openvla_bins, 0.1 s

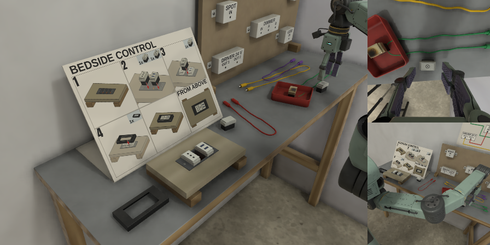R 520 -179 1127, 0 83 55, 77 -35 53, 60. Base. Camera 546, 0 -83 -55

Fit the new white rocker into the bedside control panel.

127 133 131 128 131 130 127 128 128 128
